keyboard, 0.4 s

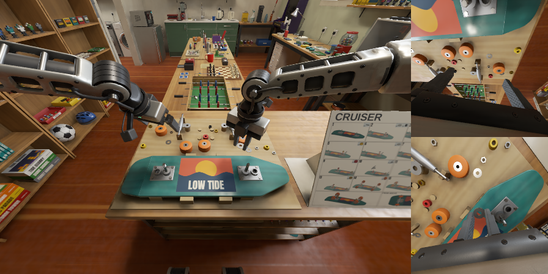R 122 353 317, 0 100 1, 80 1 -61, 24. L -152 299 358, 14 88 45, -95 0 31, 110. Base. Head 0 45. Camera 468, 0 71 71, 100 0 0

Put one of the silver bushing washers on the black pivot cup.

R> d13 r7 s63 x3
